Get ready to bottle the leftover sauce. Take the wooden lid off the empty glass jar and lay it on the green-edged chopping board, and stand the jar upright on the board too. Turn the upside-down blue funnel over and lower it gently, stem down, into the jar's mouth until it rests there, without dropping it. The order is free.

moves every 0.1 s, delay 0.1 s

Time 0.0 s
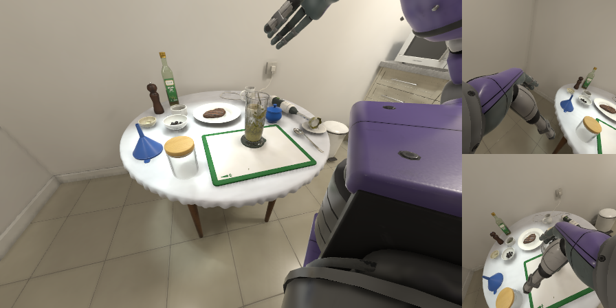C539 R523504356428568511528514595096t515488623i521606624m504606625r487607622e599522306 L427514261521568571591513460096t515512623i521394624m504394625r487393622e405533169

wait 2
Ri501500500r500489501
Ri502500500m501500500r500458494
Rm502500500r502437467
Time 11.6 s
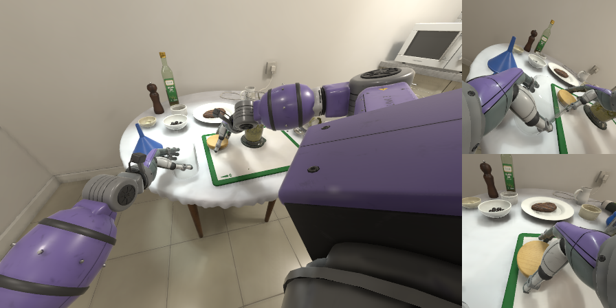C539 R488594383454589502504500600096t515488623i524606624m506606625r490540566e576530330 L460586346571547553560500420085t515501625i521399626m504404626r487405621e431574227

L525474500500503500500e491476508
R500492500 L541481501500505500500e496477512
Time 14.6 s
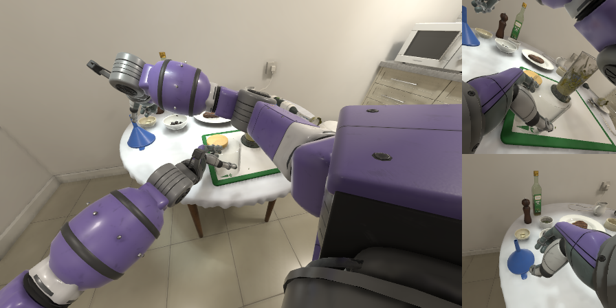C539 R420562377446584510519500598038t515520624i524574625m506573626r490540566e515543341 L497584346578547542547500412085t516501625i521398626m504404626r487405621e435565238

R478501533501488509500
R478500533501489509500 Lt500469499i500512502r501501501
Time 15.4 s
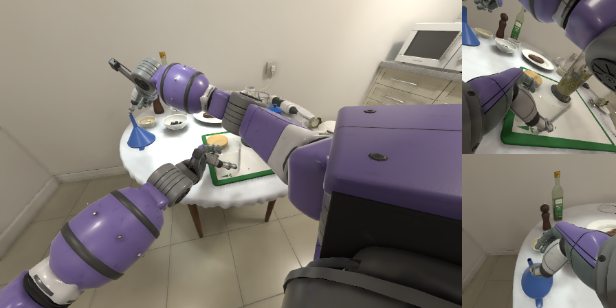C539 R409562393433575499499500600038t515520624i524574625m506573626r490540566e509544339 L497584346578547542547500412086t516502625i521398625m504404626r487406622e435565238

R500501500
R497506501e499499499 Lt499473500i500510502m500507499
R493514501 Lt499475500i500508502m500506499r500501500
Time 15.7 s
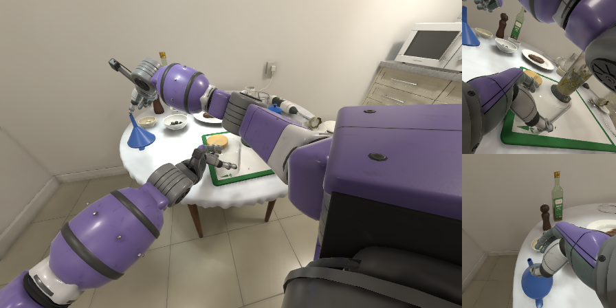C539 R409562393433575499499500600038t515520624i524574625m506573626r490540566e509544339 L497584346578547542547500412086t516502625i521398625m504404626r487406622e435565238

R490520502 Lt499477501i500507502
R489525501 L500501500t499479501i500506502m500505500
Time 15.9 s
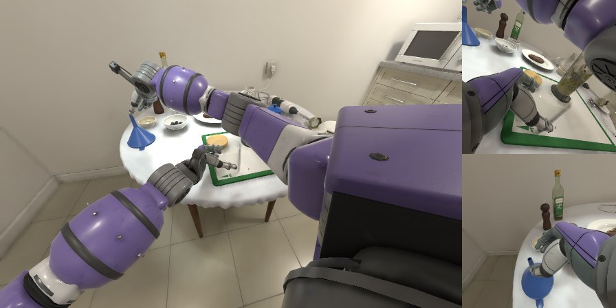C539 R408564394433575499499500600038t515520624i524574625m506573626r490540566e508544338 L497585346578547542547500412086t515502625i521398625m504404625r487406622e435565238

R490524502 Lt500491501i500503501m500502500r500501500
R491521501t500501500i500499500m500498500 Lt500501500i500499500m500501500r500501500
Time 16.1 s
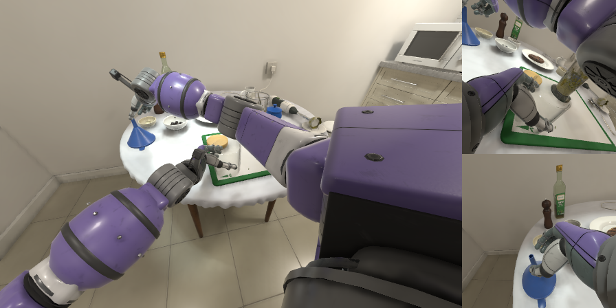C539 R406569394433575499499500600038t515520624i524574625m506573626r490540566e506546337 L497585346578547542547500412086t515502625i521398625m504403625r487405621e435565238

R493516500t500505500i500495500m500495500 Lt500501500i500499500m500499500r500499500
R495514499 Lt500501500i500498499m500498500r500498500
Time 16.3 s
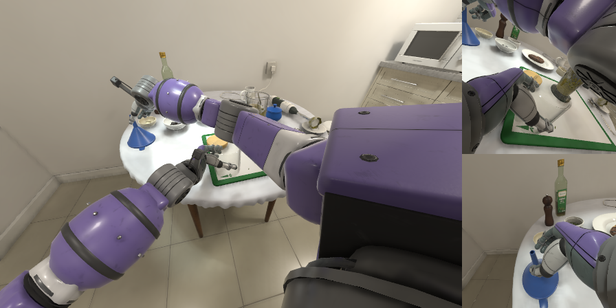C539 R404574394433575499499500600038t515520624i524573625m506573626r490540566e504548336 L497585346578547542547500412088t516503624i521397625m504403625r487405621e435565238

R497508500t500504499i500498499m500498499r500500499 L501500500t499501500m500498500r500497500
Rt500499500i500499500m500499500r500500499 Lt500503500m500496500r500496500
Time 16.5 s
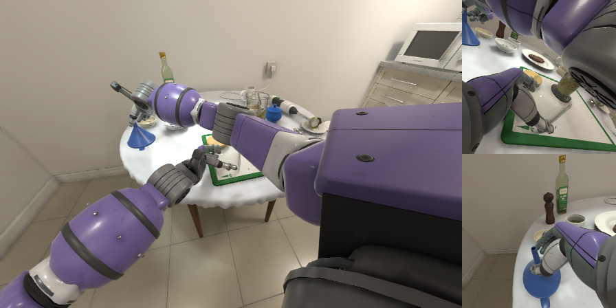C539 R403577394433575499499500600030t515524624i524570625m506569626r490540566e502549335 L497585346578547542547500412090t516504624i521397625m504402625r487405621e435565238

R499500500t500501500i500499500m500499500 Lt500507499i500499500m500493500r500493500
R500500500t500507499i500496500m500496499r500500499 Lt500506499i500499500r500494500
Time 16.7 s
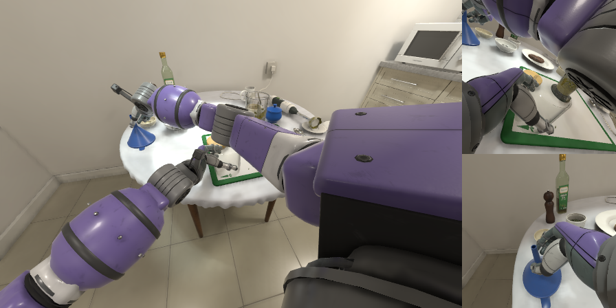C539 R402578394433575499499500600029t515525624i524569625m506568625r490540566e502549335 L497585346578547542547500412093t515506624i521396624m504400625r487402622e435565238

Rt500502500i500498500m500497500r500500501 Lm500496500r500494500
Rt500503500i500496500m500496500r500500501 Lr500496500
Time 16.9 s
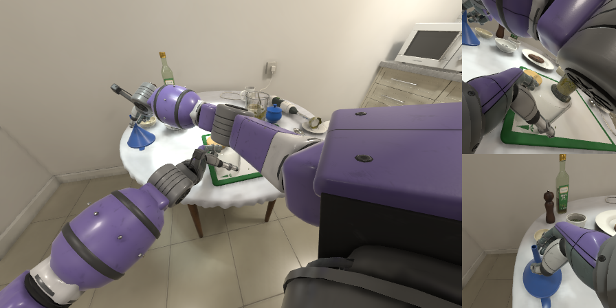C539 R402578394433575499499500600026t515527624i524568625m506567625r490540565e502549335 L497585346578547542547500412096t515511623i521395624m504395625r487397622e435565238

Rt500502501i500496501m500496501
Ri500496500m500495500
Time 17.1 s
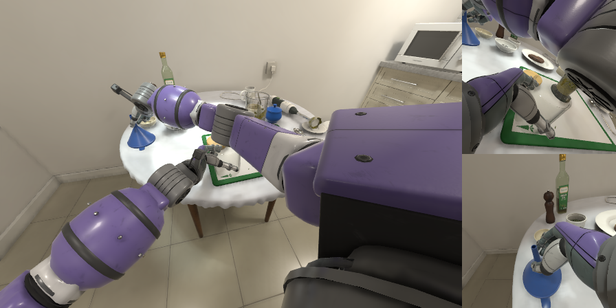C539 R402578394433575499499500600022t515528624i524566625m506565625r490540566e502549335 L497585346578547542547500412096t515512623i521395624m504394626r487394622e435565238

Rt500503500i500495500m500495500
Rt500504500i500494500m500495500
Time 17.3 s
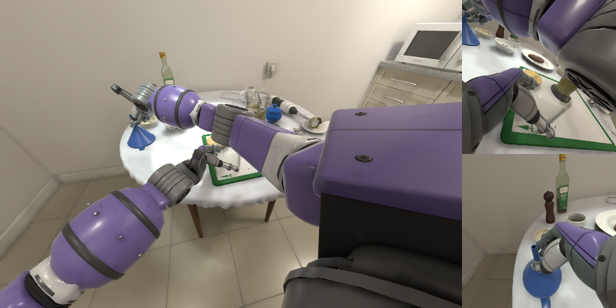C539 R402578394433575499499500600017t515530624i524563626m506562626r490540566e502549335 L497585346578547542547500412096t515512623i521395624m504394626r487393622e435565238

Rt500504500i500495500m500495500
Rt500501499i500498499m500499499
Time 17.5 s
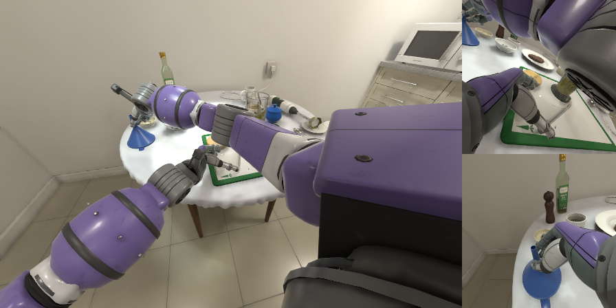C539 R402578394433575499499500600014t515531624i524560626m506559626r490540566e502549335 L497585346578547542547500412096t515512623i521395624m504394626r487393622e435565238

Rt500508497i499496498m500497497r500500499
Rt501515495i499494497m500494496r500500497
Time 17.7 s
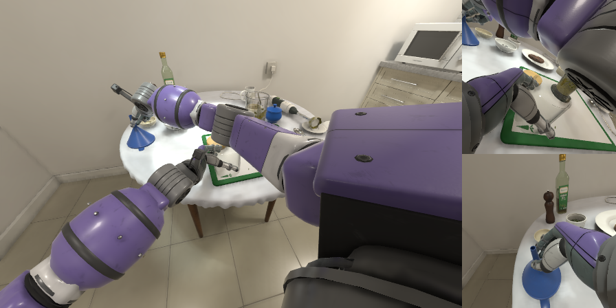C539 R402578394433575499499500600013t515530625i524559626m506558626r490540566e502549335 L497585346578547542547500412096t515512623i521395624m504394626r487393622e435565238

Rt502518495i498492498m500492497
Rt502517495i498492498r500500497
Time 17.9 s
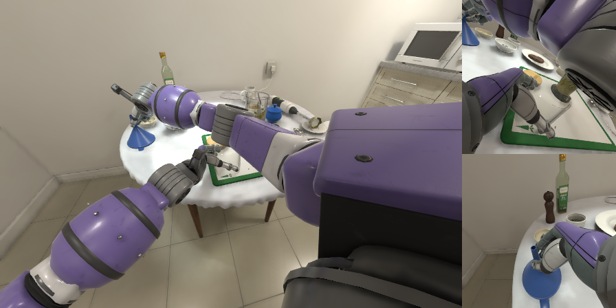C539 R402578394433575499499500600011t515532624i524558625m506558625r490540565e502549335 L497585346578547542547500412096t515512623i521395624m504394626r487393622e435565238

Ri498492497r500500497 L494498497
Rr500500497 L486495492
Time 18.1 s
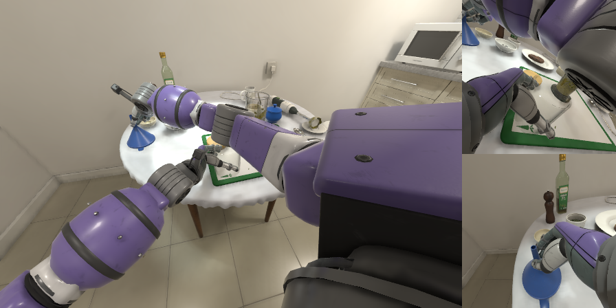C539 R402578394433575499499500600011t515533624i523559626m506558625r490540563e502549335 L497585346578547542547500412096t515512623i521395624m504394626r487393622e435565238

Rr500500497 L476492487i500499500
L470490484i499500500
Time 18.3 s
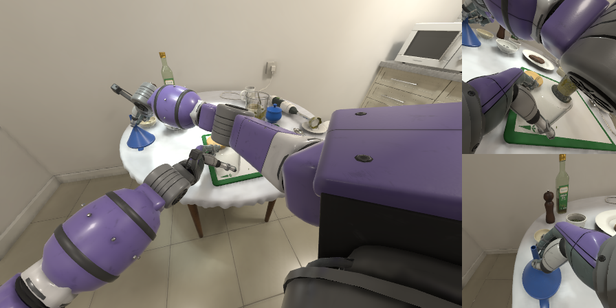C539 R402578394433575499499500600011t515533624i523559625m506558625r490540561e502549335 L494584345578547542547500412096t515512623i521395624m504394626r487393622e433564237

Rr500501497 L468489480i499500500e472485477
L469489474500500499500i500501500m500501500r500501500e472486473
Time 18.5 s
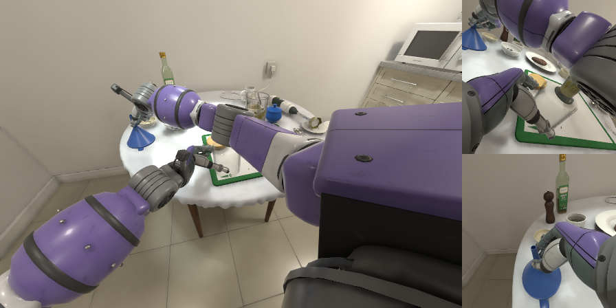C539 R402578394433575499499500600011t515533624i523559625m506558625r490540559e502549335 L488582341578547542547500412096t515512623i521395624m504394626r487393622e428562233

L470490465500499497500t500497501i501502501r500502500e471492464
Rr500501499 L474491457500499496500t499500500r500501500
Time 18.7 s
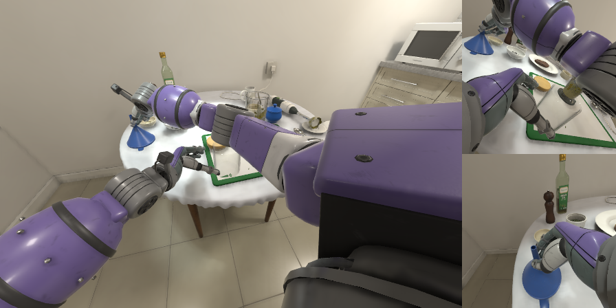C539 R402578394433575499499500600011t515533624i523559625m506558625r490541557e502549335 L482580336578547542548500412096t515512623i520396625m504394625r487394622e422559227

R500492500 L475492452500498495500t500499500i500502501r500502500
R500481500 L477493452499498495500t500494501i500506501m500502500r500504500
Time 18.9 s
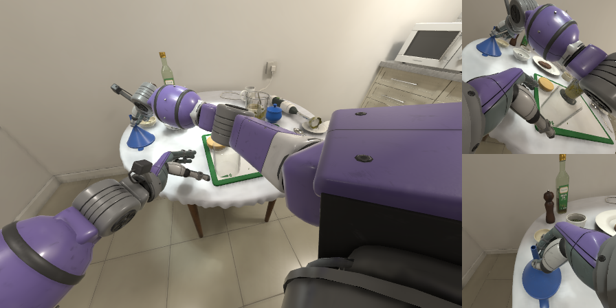C539 R402578394433575499499500600011t515533624i523559625m506558625r490542557e502549335 L476577328578545543549499413096t515510624i521397625m504395625r487395622e417559218

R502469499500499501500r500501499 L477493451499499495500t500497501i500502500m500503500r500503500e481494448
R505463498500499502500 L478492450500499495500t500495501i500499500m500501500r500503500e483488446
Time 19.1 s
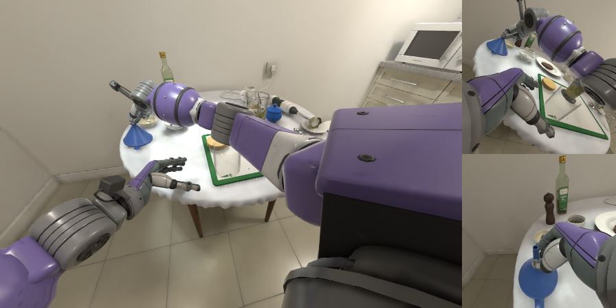C539 R402574394433575499499500600011t515533624i523559625m506558625r490542556e502548335 L471576318579542545550497414096t515509624i521400626m504395625r487397622e413560208

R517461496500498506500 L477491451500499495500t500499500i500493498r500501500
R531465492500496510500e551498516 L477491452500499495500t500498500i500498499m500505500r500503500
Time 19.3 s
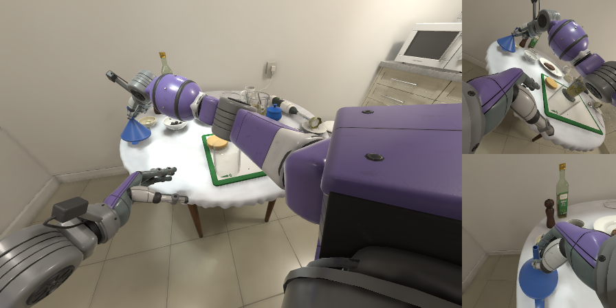C539 R403567394432574499498500600010t515533624i523559625m506558625r490543556e503545336 L467574308580539545551495414092t515506625i521403627m504397625r487399622e409559197

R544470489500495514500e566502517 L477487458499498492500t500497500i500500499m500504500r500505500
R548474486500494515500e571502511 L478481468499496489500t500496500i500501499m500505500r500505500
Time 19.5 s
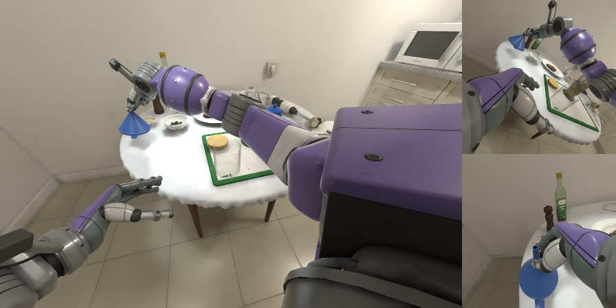C539 R409559392428569498496499600010t516533624i523559625m506558625r490543556e513545340 L462572298581537546552493415091t515505625i521401626m504398625r487400622e407555186

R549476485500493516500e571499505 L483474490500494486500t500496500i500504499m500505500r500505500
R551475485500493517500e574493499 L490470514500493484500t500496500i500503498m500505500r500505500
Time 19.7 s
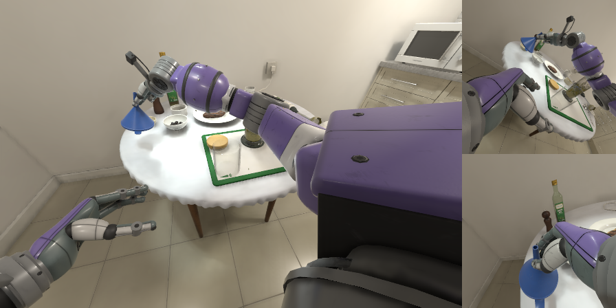C539 R418553389421561495493498600010t516533624i523559625m506558625r490543556e526545342 L457568291582531549554489416084t515502625i521405627m504401625r487404622e406551177

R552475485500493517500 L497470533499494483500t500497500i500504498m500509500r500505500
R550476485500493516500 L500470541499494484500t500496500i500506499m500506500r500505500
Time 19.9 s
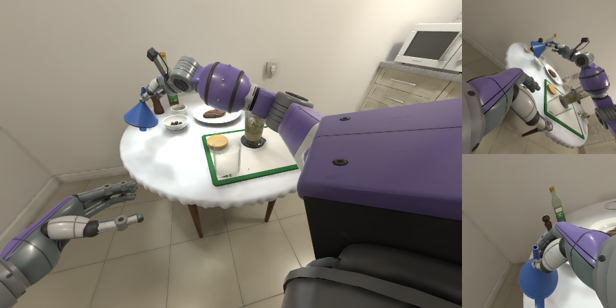C539 R428548386415551492489496599010t516533624i523559625m506558625r490543556e541544342 L455562293582522553557483419078t515500625i521408627m504405625r487407622e406551177

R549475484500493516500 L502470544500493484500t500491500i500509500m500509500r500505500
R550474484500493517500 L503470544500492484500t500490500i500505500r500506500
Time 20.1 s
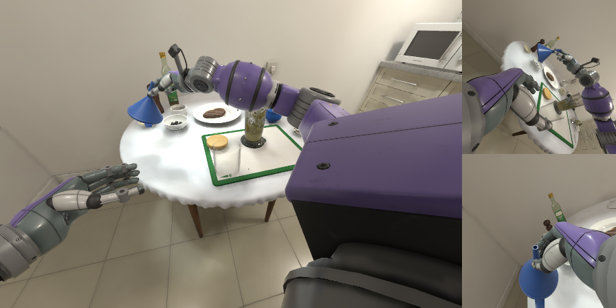C539 R438543383410542489485495599010t516533624i523559625m506558625r490543556e555541340 L454556301582513556557475422072t515498625i521410625m504410625r487410622e406553184

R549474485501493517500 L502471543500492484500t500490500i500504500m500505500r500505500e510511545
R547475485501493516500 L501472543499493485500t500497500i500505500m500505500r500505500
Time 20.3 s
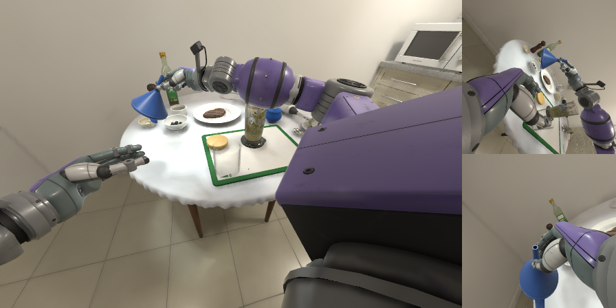C539 R448537379406531485482492598010t516533624i523559625m506558625r490543556e567534336 L455549310580504560558469425061t515491625i521416626m504415625r487414621e408556194

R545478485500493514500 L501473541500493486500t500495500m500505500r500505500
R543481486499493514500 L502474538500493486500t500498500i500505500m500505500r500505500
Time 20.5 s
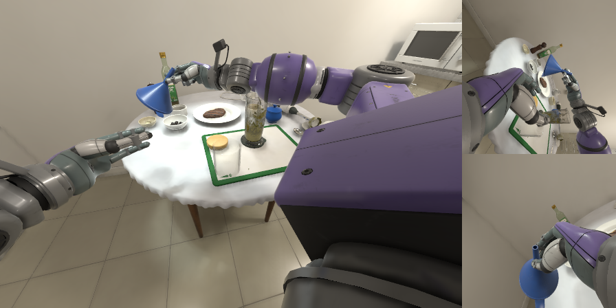C539 R457531376404521481478489597010t516533624i523559625m506558625r490543556e576528331 L455543319577496563557462427054t515487625i521418626m504417626r487417622e410557203

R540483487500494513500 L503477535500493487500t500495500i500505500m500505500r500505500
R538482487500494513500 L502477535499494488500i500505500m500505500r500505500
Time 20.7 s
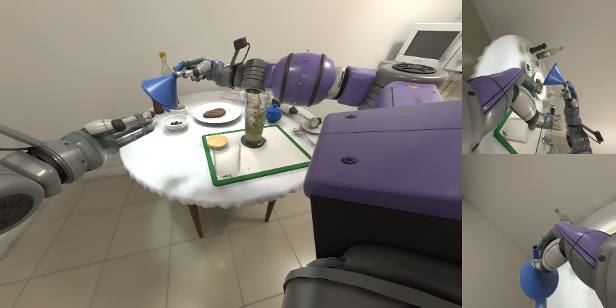C539 R466527373403512477476487596010t516533624i523559625m506558625r490543556e583528325 L456537327574489567556456430049t515485625i521421626m504421626r487420622e413558211

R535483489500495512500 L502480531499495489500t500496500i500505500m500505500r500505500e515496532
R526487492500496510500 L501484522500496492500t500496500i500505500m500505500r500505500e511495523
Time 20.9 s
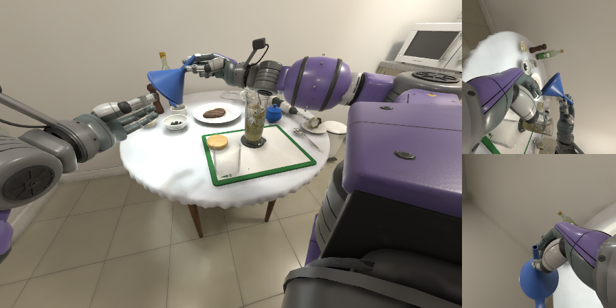C539 R474522370404503473473484595010t516533624i523559625m506558625r490543556e589530320 L456532335570483570555451433043t515483625i521425626m504424626r487423622e416558219

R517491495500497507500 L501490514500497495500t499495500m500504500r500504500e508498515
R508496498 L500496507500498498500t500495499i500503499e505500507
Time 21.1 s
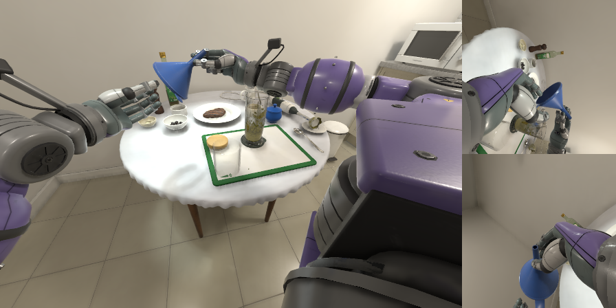C539 R480519368404496471472482594010t516533624i523559625m506558625r490543556e592531317 L457528340567479571553447434038t516481625i521428626m505427626r487426622e419557224

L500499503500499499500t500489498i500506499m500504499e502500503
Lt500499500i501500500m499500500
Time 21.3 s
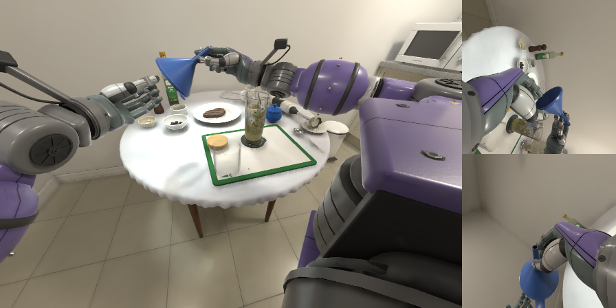C539 R482518368405493470471481594010t516533624i523559625m506558625r490543556e593531315 L457527341565477572553446435033t515477625i521430625m505429626r488428622e420556226

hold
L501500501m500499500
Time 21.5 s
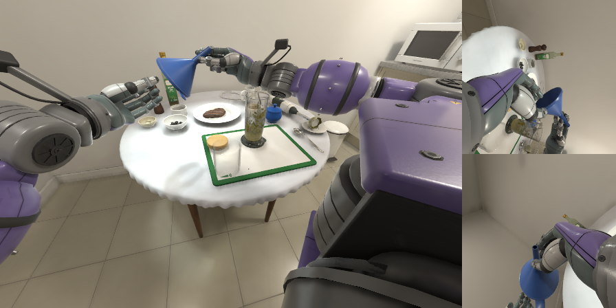C539 R482518368405493469471481594010t516533624i523559625m506558625r490543556e593531315 L457527342565477572553446435025t515472624i521433625m504431625r488429622e420556226

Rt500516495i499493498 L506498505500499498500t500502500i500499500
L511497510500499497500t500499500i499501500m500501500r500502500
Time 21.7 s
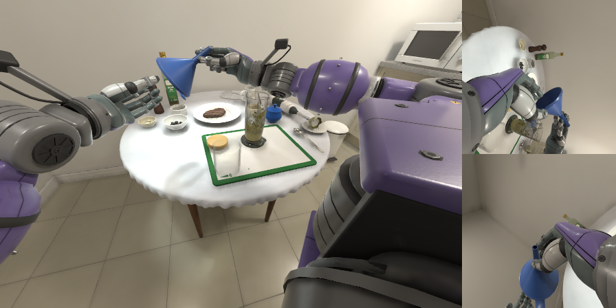C539 R482518368405493469471481594010t516533624i523559625m506558625r490543556e593531315 L457527342565477572553446435031t515476625i522430625m504430625r488429622e420556226

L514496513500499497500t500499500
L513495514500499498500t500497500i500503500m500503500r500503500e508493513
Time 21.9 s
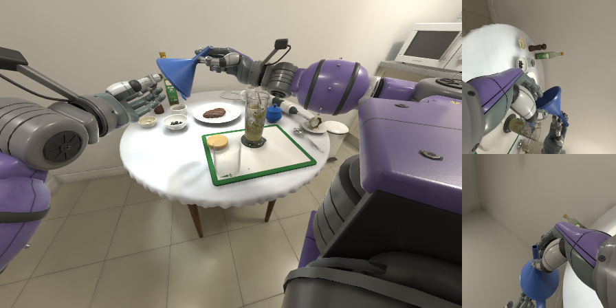C539 R482518368405493469471481594010t515533624i524559625m506558625r490543556e593531315 L459526344564476573553445435031t515476624i521430625m504430625r488429622e422557228

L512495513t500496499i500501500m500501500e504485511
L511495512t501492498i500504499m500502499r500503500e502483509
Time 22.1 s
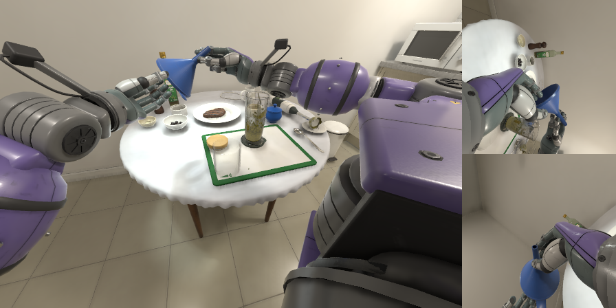C539 R482518368405493469471481594010t515533624i524559626m506558625r490543556e593531315 L462526346563475573552444436028t515475625i521432625m504431625r488431622e424556231

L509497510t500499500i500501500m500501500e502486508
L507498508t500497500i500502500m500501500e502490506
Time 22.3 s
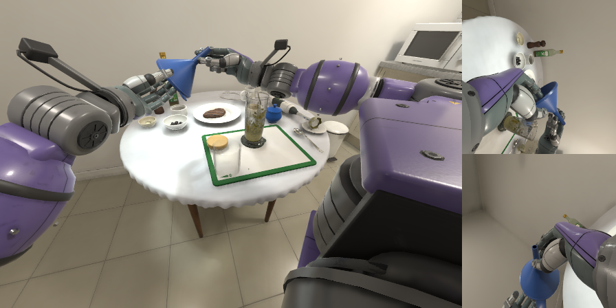C539 R482518368405493469471481594010t515533624i524559626m506558625r490543556e593531316 L464525349563474573552444436023t515471624i521433625m504432625r488432622e425553233

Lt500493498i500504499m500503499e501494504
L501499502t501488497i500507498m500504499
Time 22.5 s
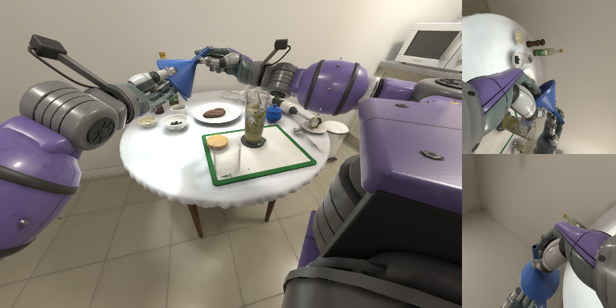C539 R482518368405493469471481594010t515533624i524559626m506558625r490543556e593531315 L465524351563475573552444436022t515470624i521434625m504433625r488434622e425550235

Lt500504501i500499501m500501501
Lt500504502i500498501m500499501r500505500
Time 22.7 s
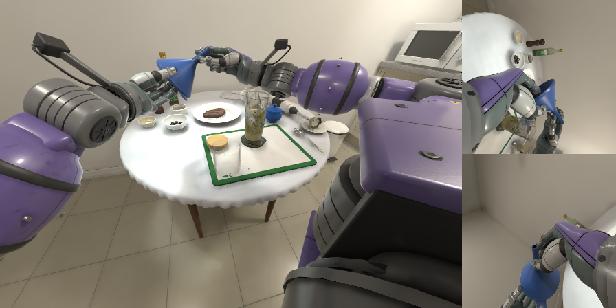C539 R482518368405493469471481594010t515533624i524559626m506558625r490543556e593531315 L466524351563475573552444436012t516463622i521438624m504435624r488434621e425550235

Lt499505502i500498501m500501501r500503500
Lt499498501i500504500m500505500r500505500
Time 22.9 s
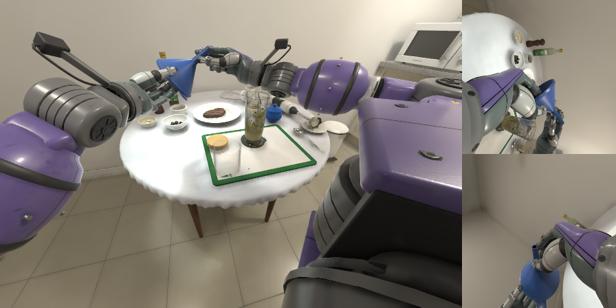C539 R482518368405493469471481594010t515533624i524559626m506558625r490543556e593531315 L466524351563475573552444436017t516467624i521436625m504435625r488435622e425549235

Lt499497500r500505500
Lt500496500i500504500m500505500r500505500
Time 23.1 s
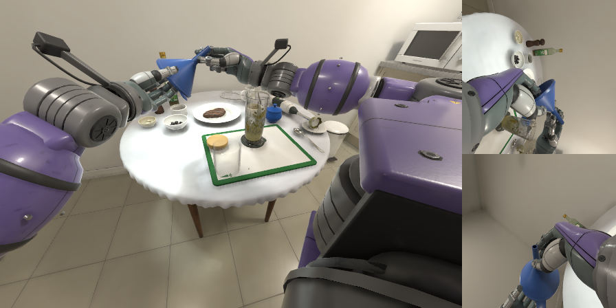C539 R482518368405493469471481594010t515533624i524559626m506558625r490543556e593531315 L466524351563475573552444436016t515468624i521437625m504437625r488437622e425549235

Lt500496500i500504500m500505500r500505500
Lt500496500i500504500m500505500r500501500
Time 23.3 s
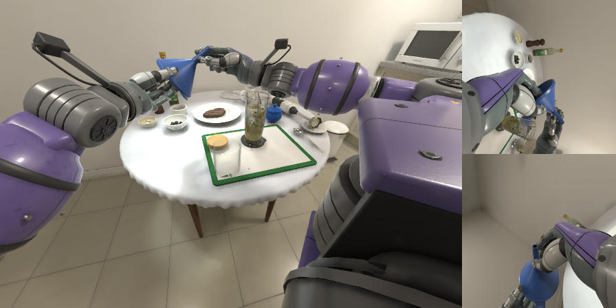C539 R482518368405493469471481594010t516533624i524559626m506558625r490543556e593531315 L466524351563475573552444436010t515465624i521440625m504440625r487441622e425549235

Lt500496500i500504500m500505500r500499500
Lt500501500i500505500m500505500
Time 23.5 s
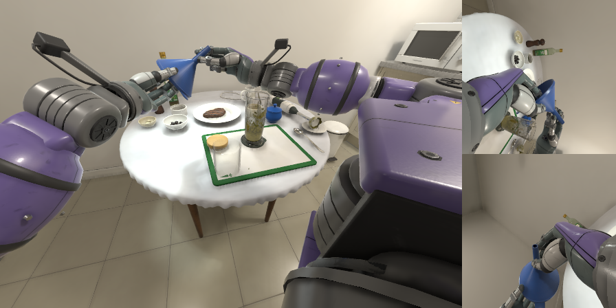C539 R482518368405493469471482594010t516533624i524559626m506558625r490543556e593531315 L466524351563475573552444436005t515463624i521443625m504443625r487442622e425549235

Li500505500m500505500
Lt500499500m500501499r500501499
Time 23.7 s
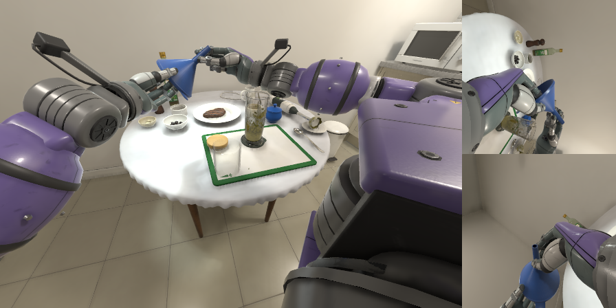C539 R482518368405493469471482594010t516533624i524559626m506558625r490543556e593531315 L466524351563475573552444436002t515462625i521445625m504446626r487441622e425550235

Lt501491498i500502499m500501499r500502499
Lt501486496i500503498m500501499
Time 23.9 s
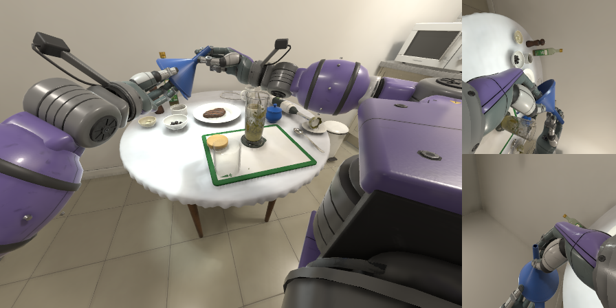C539 R482518368405493469471482594010t516533624i524559626m506558625r490543556e593531315 L466524351563475573552444436002t515464625i521448626m504448626r487441622e425550235

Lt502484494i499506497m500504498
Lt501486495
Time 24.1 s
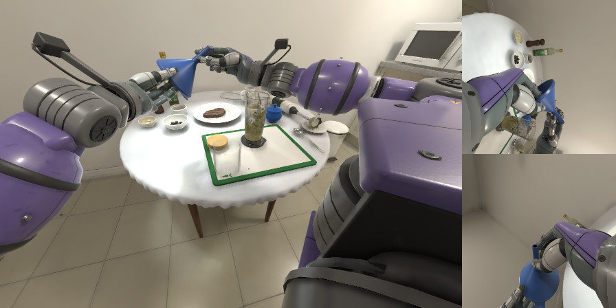C539 R482518368405493469471482594010t516533624i524559626m506558625r490543556e593531315 L466524351563475573552444436000t515461624i521447625m504446626r487442621e425550235

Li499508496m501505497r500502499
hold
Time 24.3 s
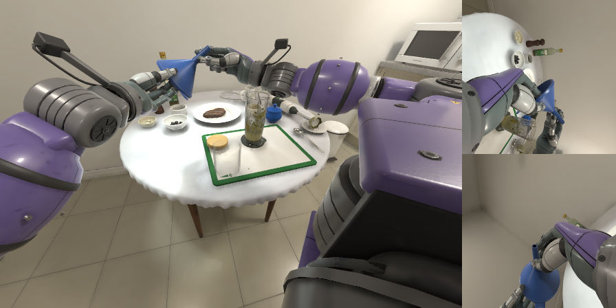C539 R482518368405493469471482594010t516533624i524559626m506558625r490543556e593531315 L466524351563475573552444436000t515460624i520446625m503446626r487442621e425550235

Li500508497m501505498
hold
Rt499511497i499494498m499495498
